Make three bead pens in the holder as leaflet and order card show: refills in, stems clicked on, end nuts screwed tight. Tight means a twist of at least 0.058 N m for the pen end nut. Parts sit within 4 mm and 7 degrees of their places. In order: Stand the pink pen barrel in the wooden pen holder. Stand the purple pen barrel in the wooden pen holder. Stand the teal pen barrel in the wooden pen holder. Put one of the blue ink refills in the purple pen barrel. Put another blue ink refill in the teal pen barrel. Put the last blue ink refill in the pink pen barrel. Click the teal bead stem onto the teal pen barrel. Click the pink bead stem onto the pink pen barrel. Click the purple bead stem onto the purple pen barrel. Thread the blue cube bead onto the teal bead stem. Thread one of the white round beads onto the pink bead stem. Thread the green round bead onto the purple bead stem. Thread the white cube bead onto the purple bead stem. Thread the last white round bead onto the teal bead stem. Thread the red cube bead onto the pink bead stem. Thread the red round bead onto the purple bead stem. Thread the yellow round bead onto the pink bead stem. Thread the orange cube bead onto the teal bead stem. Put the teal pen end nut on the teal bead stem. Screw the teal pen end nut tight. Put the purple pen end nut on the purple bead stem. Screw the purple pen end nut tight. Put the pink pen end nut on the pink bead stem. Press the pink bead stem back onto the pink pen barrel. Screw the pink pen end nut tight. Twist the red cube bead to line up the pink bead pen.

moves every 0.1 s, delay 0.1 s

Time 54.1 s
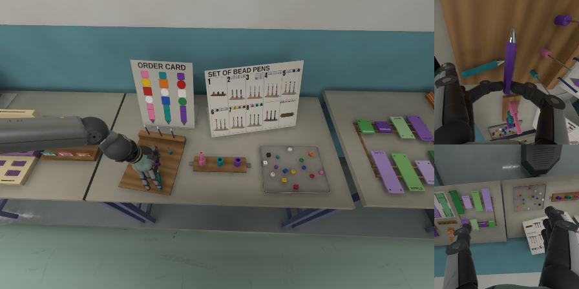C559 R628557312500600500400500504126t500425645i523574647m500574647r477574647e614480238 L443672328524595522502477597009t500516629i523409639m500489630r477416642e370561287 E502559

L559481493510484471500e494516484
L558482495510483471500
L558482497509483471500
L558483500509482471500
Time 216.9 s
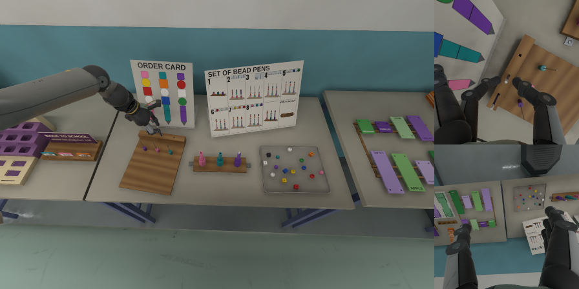C559 R628557312500600500400500504126t500425645i523574647m500574647r477574647e614480237 L434666370528595515526508404019t500519645i523398629m500483647r477398629e382567299 E502559

Lt500495500m500506500
Lt500495500m500507500
Lt500495500m500507500
Lt500495500m500507499
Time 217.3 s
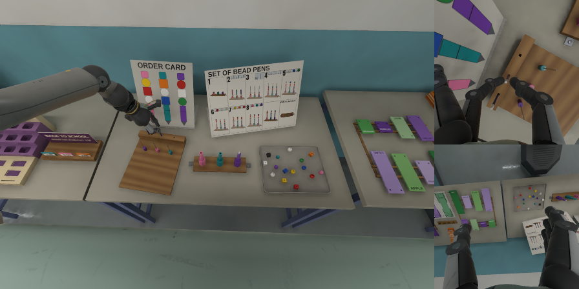C559 R628557312500600500400500504126t500425645i523574647m500574647r477574647e614480237 L434666370528595515526508404008t500514645i523398629m500489647r477398629e382567299 E502559

Lt500495500
Lt500498499m500505498
Lt500497498i500504503m500507497r500502502
Li500506505r500504503
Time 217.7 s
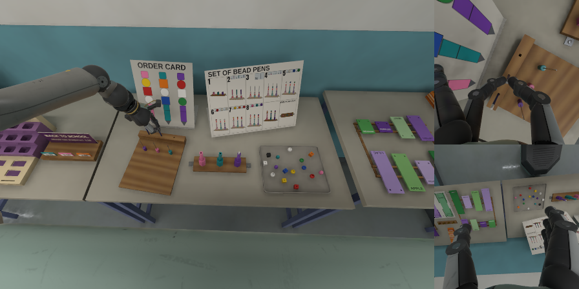C559 R628557312500600500400500504126t500425645i523574647m500574647r477574647e614480237 L434666370528595515526508404002t500512645i523398630m500492647r477398629e382567299 E502559

Lt500496498i500506505m500507497r500505504
L500497499i500506505r500504503
L500485499i500505504r500506504
L502473497500501500500
